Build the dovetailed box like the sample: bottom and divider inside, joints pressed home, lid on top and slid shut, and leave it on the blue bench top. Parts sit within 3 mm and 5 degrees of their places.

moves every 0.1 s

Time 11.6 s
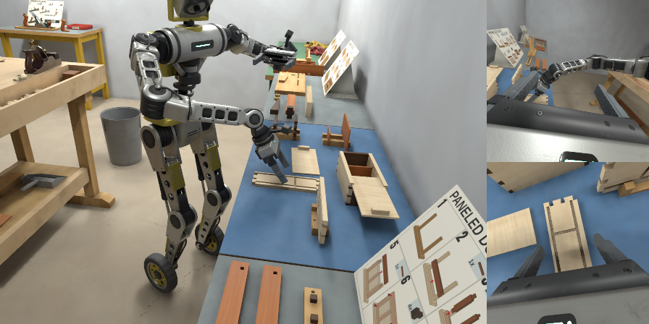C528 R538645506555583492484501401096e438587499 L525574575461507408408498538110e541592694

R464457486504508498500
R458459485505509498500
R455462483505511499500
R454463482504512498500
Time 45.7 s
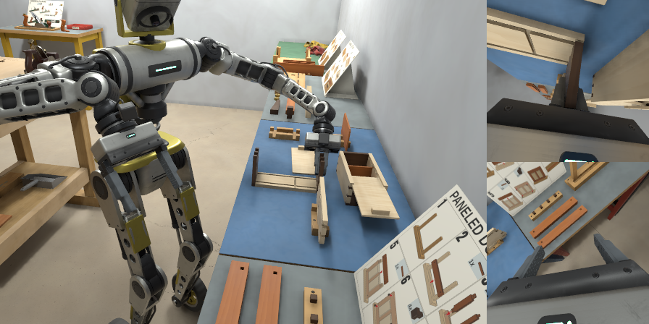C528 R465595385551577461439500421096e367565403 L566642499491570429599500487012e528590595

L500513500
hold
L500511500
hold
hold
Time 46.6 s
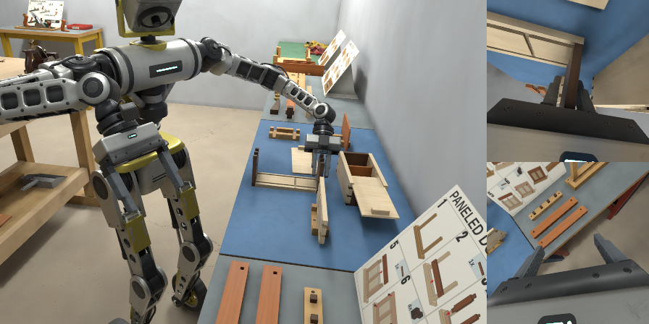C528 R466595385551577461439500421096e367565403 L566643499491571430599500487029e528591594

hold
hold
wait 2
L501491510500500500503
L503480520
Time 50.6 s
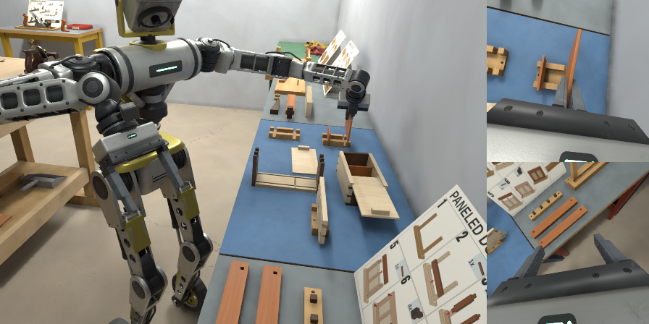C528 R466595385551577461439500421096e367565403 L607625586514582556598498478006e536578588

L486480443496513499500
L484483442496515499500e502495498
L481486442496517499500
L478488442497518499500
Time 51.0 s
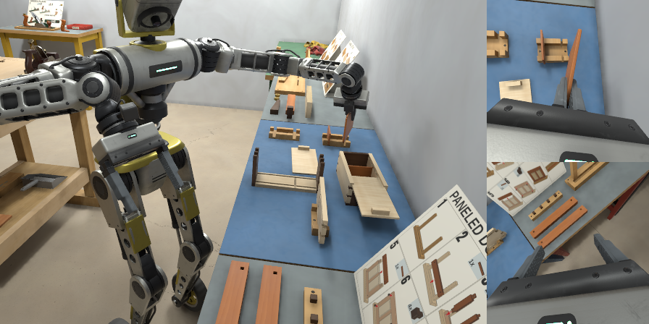C528 R466595385551577461439500421096e367565403 L601617561527584547590495457006e536576588

L476489442497519499500
L474490443497520499500
L470491445497521499500
L467492447498522500500
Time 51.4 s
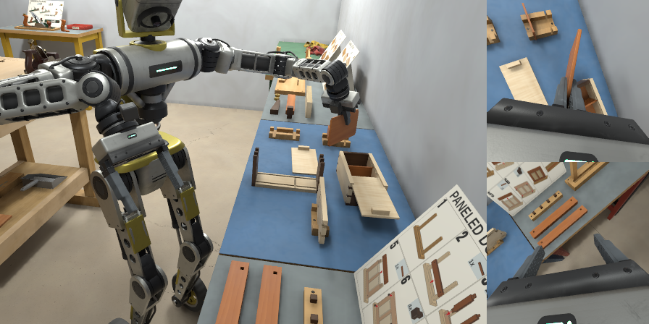C528 R466595385551577461439500421096e367565403 L591613540539585535576491436006e538577584

L464493448500524500500
L462494451501526500500
L458496454502527500500e505498484
L454497458503527500500e506488484
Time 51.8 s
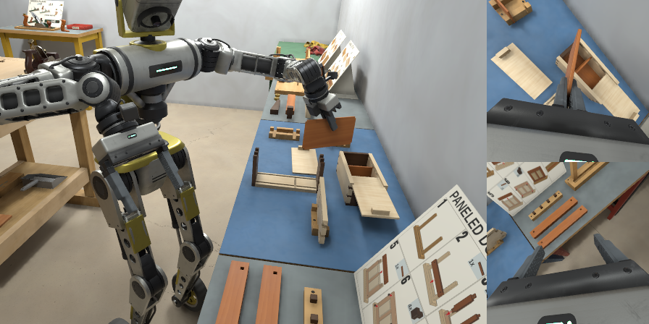C528 R466595385551577461439500421096e367565403 L575610518550585519548491413006e540578577

L450498462506528500500e508478482
L448499468508529500500e508472480
L450501476509527500500e506473478
L456503484509523500500e504475478
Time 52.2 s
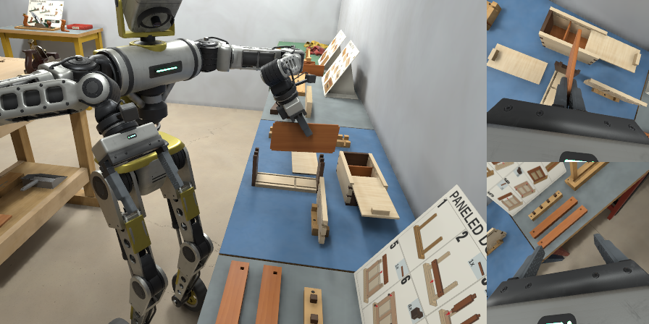C528 R466595385551577461439500421096e367565403 L551609502556583503503502400006e543568568

L471507492507516500500e503486485
L486510497504509500500e501497493
L495507500
L499502500501501500500
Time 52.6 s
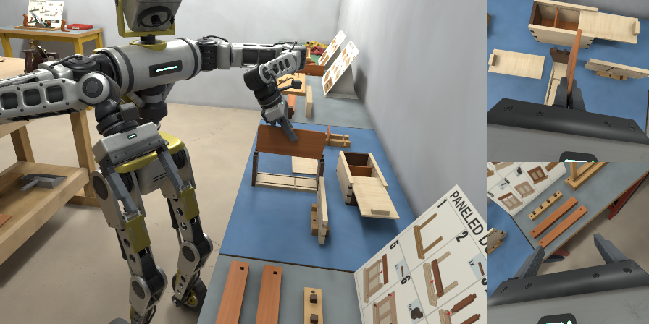C528 R466595385551577461439500421096e367565403 L542612500556583500487509401006e543565564

hold
hold
L502505501
L503509501
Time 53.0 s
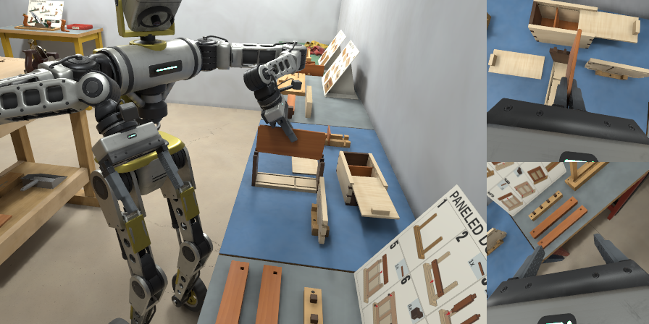C528 R466595385551577461439500421096e367565403 L542613500556583500486510401006e543565564

L502510501
L500508500
L499506499
L499503497
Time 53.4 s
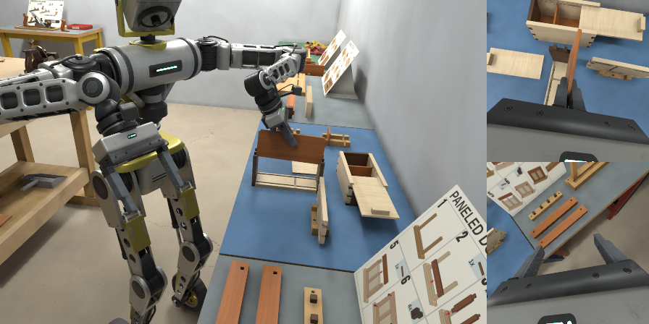C528 R466595385551577461439500421096e367565403 L543617500556583500486510401006e543567564

L500501497
L500500498
L500500498
L500501499500499501500
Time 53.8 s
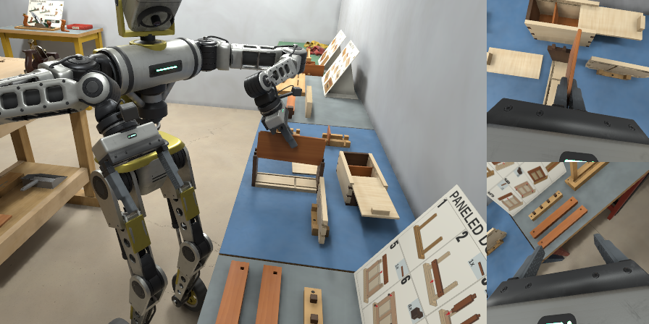C528 R466595385551577461439500421096e367565403 L543617499556583501486510401006e543567563

L501502499
L501502499500500501500
L501501499
L502501500
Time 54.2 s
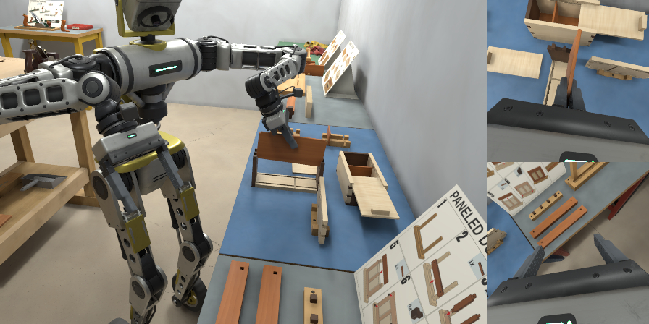C528 R466595385551577461439500421096e367565403 L543618498555583501487510401006e543567563

L501501500
L500502500499500499500
L499503500499500498500
L499502500500501497500
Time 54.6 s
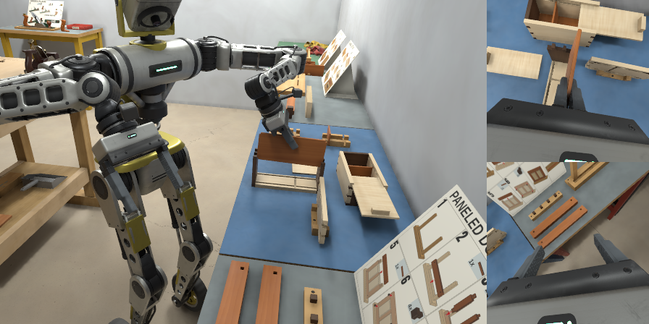C528 R466595385551577461439500421096e367565403 L543618498556583501487509401006e543568563

L499502500500501498500
L499502501
L499502502497500499500
L499503503495500500500
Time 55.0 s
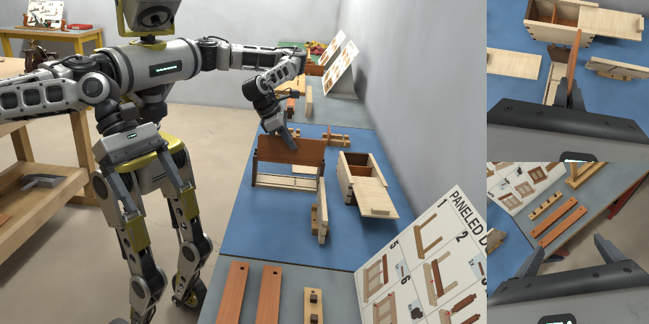C528 R466595385551577461439500421096e367565403 L543619499559581499487508401006e543568563

L500502504494500501500
L501502504494500501500
hold
hold
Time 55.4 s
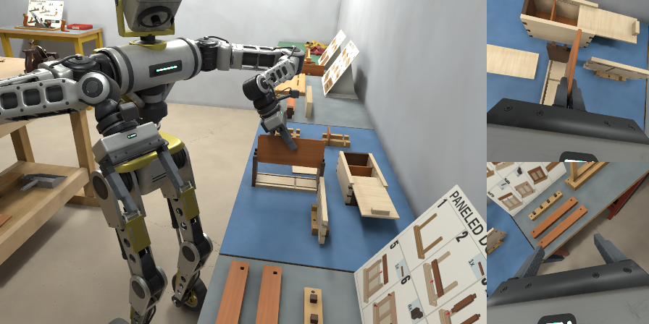C528 R466595385551577461439500421096e367565403 L543620500558581492486500401006e543569569

hold
L499511500
L499522500
L500529500499499500500
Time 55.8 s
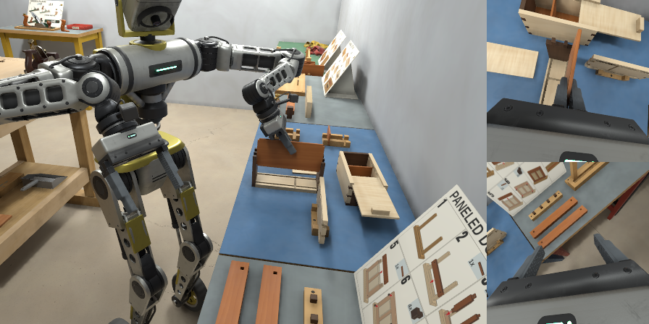C528 R466595385551577461439500421096e367565403 L543625500558581493487500401006e543571568

L500531500
L500529501
L500525501
L500517500
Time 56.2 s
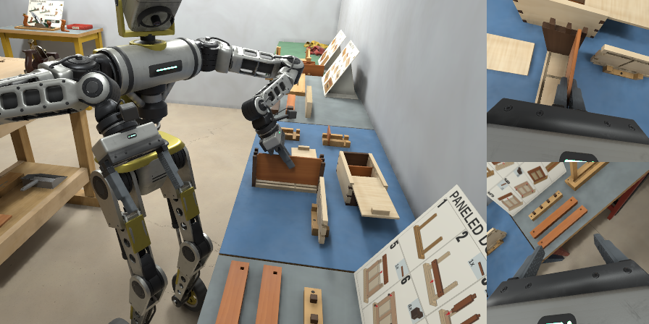C528 R466595385551577461439500421096e367565403 L543636500558581492487499401006e542577568

L499511500
L500505500
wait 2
L500500500
hold
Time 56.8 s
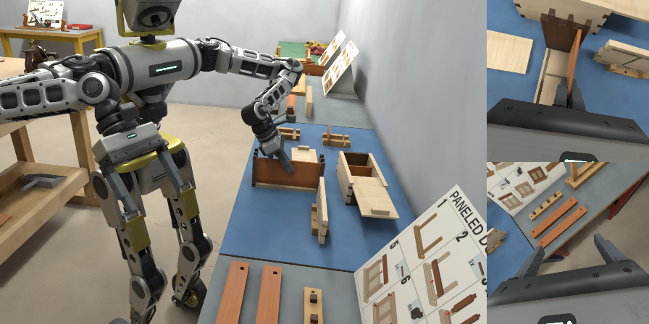C528 R466595385551577461439500421096e367565403 L543640500558581492488500401006e542579567

hold
hold
L500500500500500500518
hold
hold
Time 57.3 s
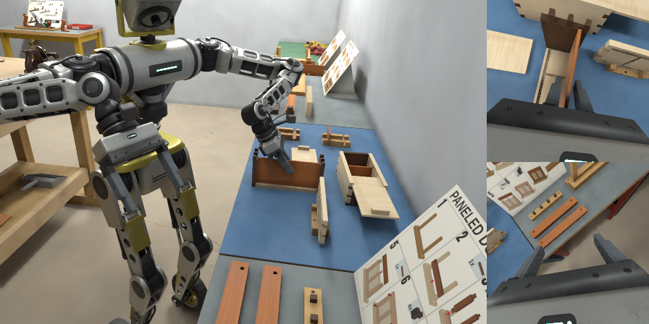C528 R466595385551577461439500421096e367565403 L543640500558581492488500401024e542579567

hold
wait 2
L500487500500500500508
L500475500500499500500
L501471501497493500500
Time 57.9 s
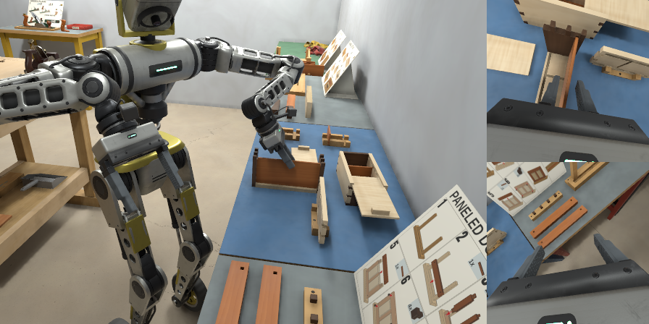C528 R466595385551577461439500421096e367565403 L543634500558581492488499401032e542576568

L502475504494485501500
L506483510491477501500
L510491517488472501500
L516500525487470500500
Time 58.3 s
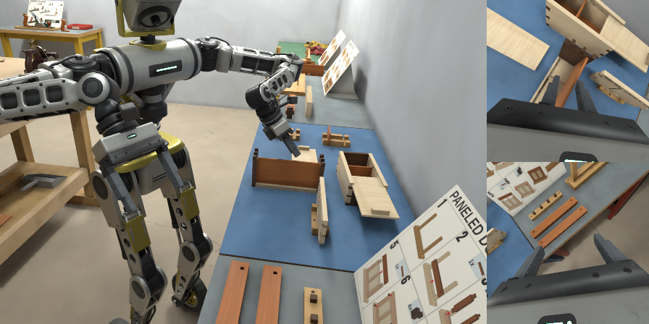C528 R466595385551577461439500421096e367565403 L546627506558581501524484404032e542575570

L520505531487469499500
L522508535488469498500
L523510537488469498500
L523510537487469497500
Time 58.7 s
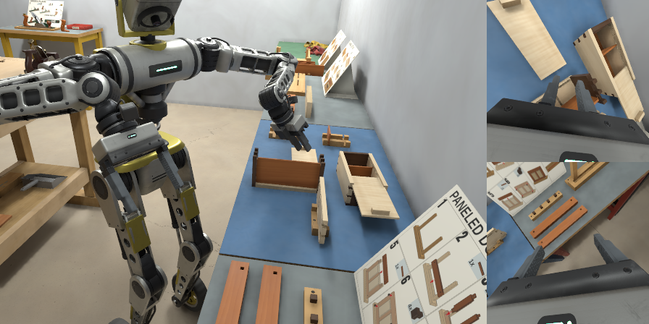C528 R466595385551577461439500420096e367565403 L554630519557581512559469426032e538577582

L522509535487470496500
L521509533488470495500e491497521
L520508531488470495500e492497516
L518507529488469494500e493498514
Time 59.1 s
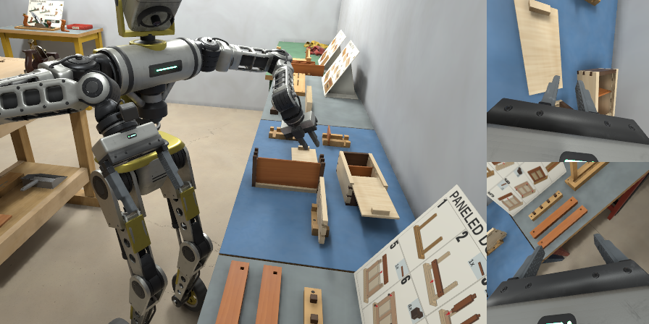C528 R466595385551577461439500421096e367565403 L565634535555580524583452472032e534576592

L517506528488469494500e494498511
L516505526489470493500
L515505525489470492500
L514504524489470491500
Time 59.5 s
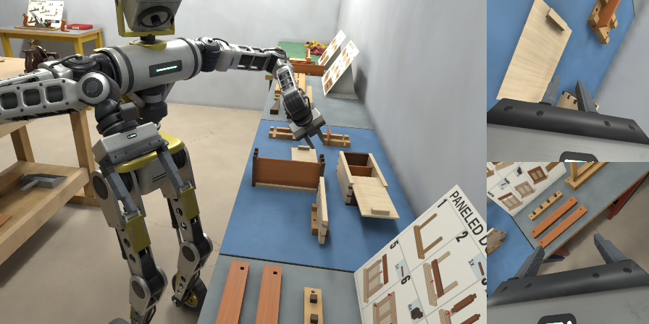C528 R466595385551577461439500421096e367565403 L571636545551580533581443514032e532576596

L514503524490470491500
L513503523490470491500
L512502521490470490500
L511502521491470489500
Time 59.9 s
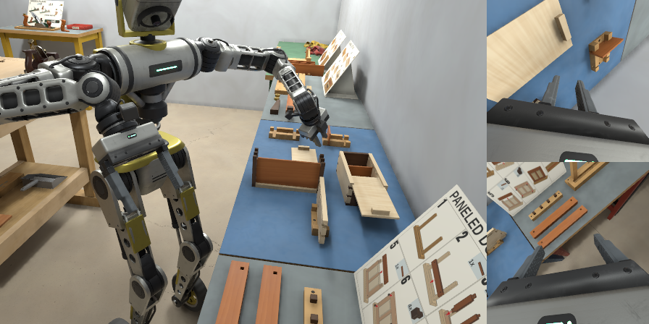C528 R466595385551577461439500421096e367565403 L577637556544579543552438559032e530576598

L511501520491470488500
L511501519492470487500
L511501519492470487500
L510501518492471487500
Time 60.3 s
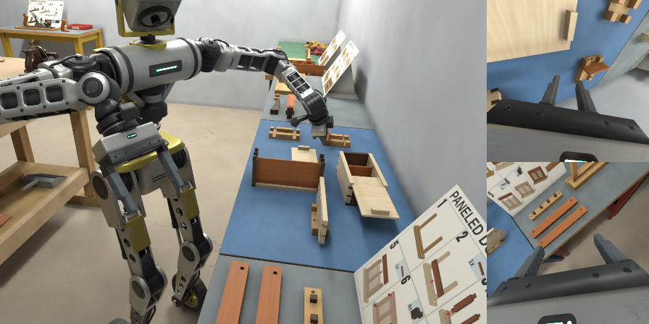C528 R466595385551577461439500421096e367565403 L582638564537577552508442581032e530577598

L509501518493471486500
L508501518494471485500e502499497
L508500517494471485500
L509500516494471485500
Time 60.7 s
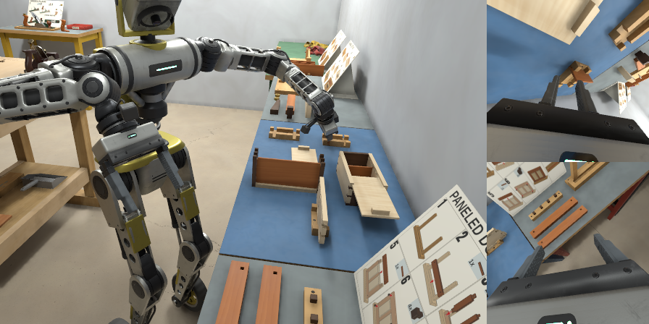C528 R466595385551577461439500421096e367565403 L585638572529575559460453579032e531577597

L508501516495471484500
L507501516496472484500
L507501516496472483500
L507501516497472483500
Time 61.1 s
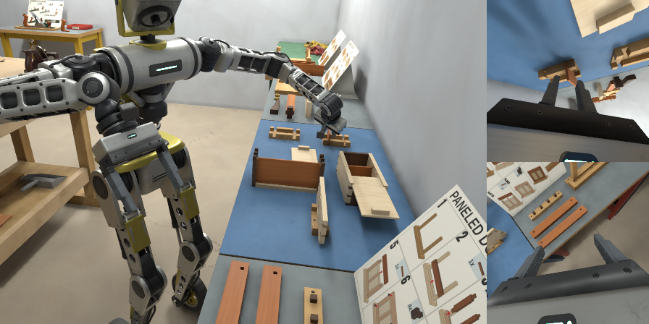C528 R466595385551577461439500421096e367565403 L588639578521573565426469559032e531579596

L506503517497472483500
L506505518498472482500
L506508520499474483500
L505516522499482488500
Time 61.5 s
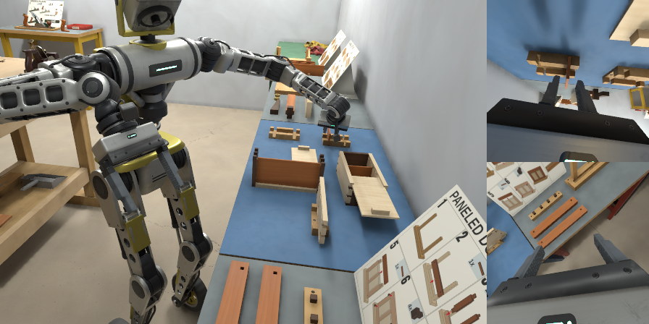C528 R466595385551577461439500421096e367565403 L591642587511571570402495520032e532582593

L504522525499490493500
L503523524500496496500
L503519520
L502511511500500500500
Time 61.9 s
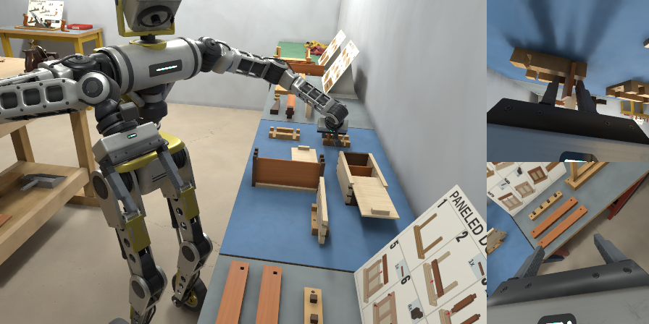C528 R466595385551577461439500421096e367565403 L593651597510571570401500514032e531584594

hold
L500500500
hold
L500500500500500500468
hold
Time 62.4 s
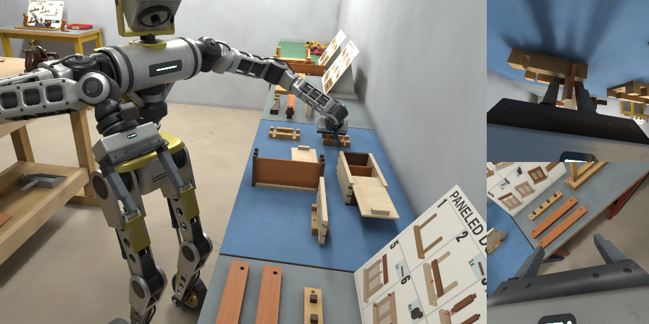C528 R466595385551577461439500421096e367565403 L593651597510571570401500514030e531584594

hold
hold
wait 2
L500487499499501500500
L499475496495501501500
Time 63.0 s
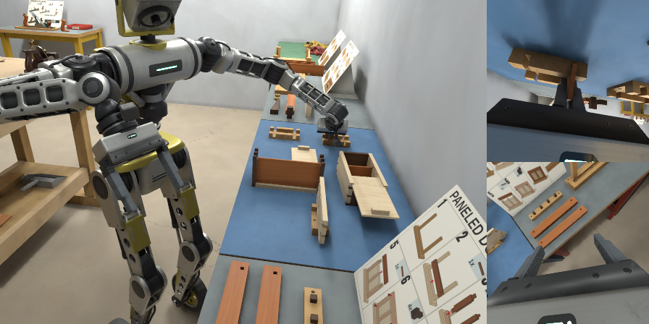C528 R466595385551577461439500421096e367565403 L593649597510571570401500515006e531583595

L492474484486501502500
L485480469477501504500
L478485455471502505500
L472490444468502505500
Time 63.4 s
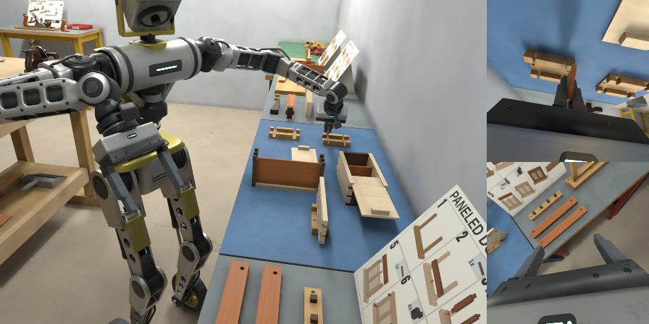C528 R466595385551577461439500421096e367565403 L587640585508589545401500517006e527576603

L467494437467502505500
L466495434467501505500
L465496434466500506500
L465497434466499506500
